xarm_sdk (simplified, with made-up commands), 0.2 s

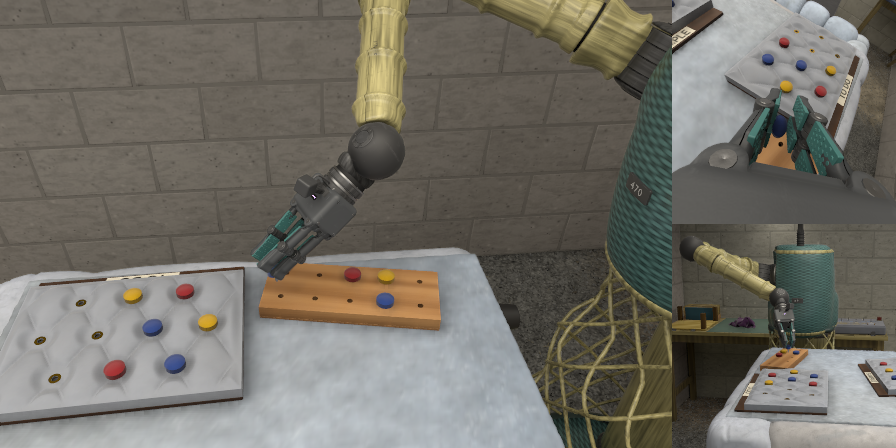R 789 30 129, 72 27 -64, 35 -94 0, 19. Camera 750 689 681, -7 -80 -60, -100 9 0
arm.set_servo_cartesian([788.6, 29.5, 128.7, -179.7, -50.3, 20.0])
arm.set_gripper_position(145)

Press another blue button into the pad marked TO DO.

arm.set_servo_cartesian([840.9, 38.4, 136.4, -179.6, -50.3, 19.0])
arm.set_gripper_position(0)
